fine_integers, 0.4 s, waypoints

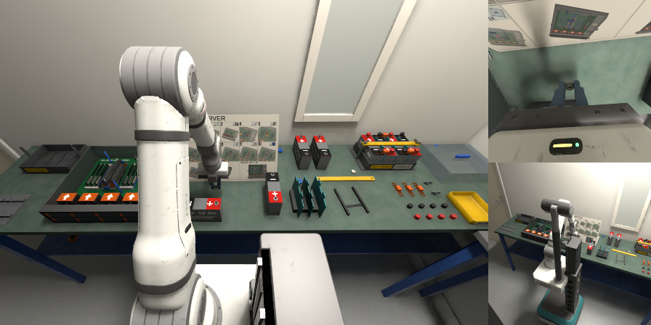R 41 -447 66, 0 0 -100, -100 0 0, 17. Base. Head -90 46. Camera -77 70 737, 0 -70 -72, -100 0 0
4124,-44683,6613,-22239,22159,52,1652,0,0,0,-15693,7999

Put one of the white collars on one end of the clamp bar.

9083,-45007,14342,-22232,22160,-22,1433,-16,0,1,-15684,7999
